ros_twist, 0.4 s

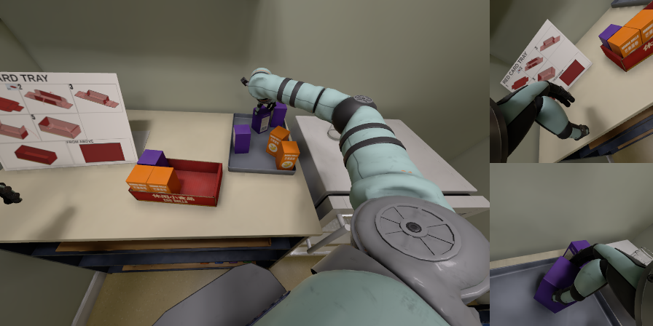R 641 -458 107, 30 3 -95, 10 -99 0, 54, tips 13 4 105, 18 71 106, 3 70 106. L 477 289 162, 0 0 -100, -94 35 0, 49, tips 13 -9 104, 17 -71 105, 3 -70 105. Base. Head -30 43. Camera 136 -42 504, 53 -37 -76, -50 -86 7

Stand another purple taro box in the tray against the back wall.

right_twist: {linear: {x: 0.000, y: 0.000, z: 0.000}, angular: {x: 0.00, y: 0.00, z: 0.00}}
right_gripper: {position: 0.038}
right_thumb: {thumb_x: 0.002, thumb_y: 0.013, thumb_z: -0.001}
right_index: {index_x: 0.000, index_y: -0.006, index_z: -0.002}
right_middle: {middle_x: 0.000, middle_y: -0.010, middle_z: -0.002}
left_twist: {linear: {x: 0.000, y: 0.000, z: 0.000}, angular: {x: 0.00, y: 0.00, z: 0.00}}
left_gripper: {position: 0.049}
left_thumb: {thumb_x: 0.000, thumb_y: 0.000, thumb_z: 0.000}
left_index: {index_x: 0.000, index_y: 0.000, index_z: 0.000}
left_middle: {middle_x: 0.000, middle_y: 0.000, middle_z: 0.000}
cmd_vel: {linear: {x: 0.000, y: 0.000}, angular: {z: 0.000}}
head: {pan: 0.00, tilt: 0.00}
